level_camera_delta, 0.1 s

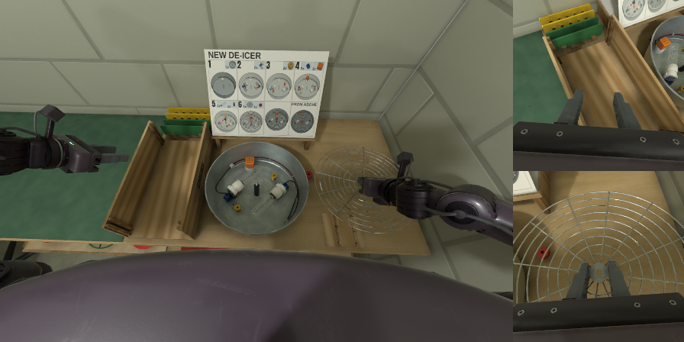R 355 546 288, 6 78 62, 100 0 -10, 26. L -392 435 317, 34 77 55, 85 0 -53, 43. Base. Camera 686, 0 86 51, 100 0 0

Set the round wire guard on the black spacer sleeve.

R452500496500495500474 L500500500 B500500500
